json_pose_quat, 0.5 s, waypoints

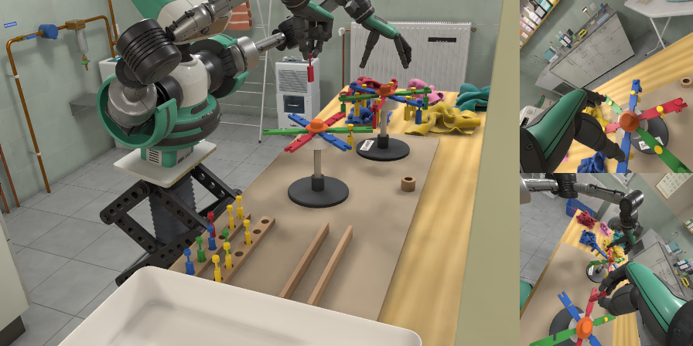R 439 5 357, 0 1 -100, 30 95 1, 7, tips 15 36 125, 24 57 125, 7 58 125, -10 41 61, -22 40 55. L 562 274 266, 0 -1 -100, -98 -18 0, 96, tips 15 12 123, 21 -106 124, 4 -106 125, -13 -107 122, -28 -104 102. Base. Camera 851 -1135 640, -40 80 -44, 91 42 -7
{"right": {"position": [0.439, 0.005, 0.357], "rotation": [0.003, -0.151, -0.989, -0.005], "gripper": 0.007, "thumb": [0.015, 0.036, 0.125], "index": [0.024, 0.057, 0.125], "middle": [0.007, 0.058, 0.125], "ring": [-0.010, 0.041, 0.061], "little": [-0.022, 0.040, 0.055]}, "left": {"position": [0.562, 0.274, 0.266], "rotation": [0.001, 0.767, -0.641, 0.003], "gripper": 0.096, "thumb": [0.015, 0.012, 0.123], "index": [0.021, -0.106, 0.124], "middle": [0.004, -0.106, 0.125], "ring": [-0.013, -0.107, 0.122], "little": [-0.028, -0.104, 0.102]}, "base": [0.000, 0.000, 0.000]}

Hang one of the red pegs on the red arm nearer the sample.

{"right": {"position": [0.492, 0.087, 0.305], "rotation": [0.002, -0.074, -0.997, -0.010], "gripper": 0.000, "thumb": [0.015, 0.040, 0.123], "index": [0.024, 0.055, 0.124], "middle": [0.006, 0.056, 0.124], "little": [-0.021, 0.040, 0.055]}, "left": {"rotation": [0.002, 0.767, -0.641, 0.003]}}
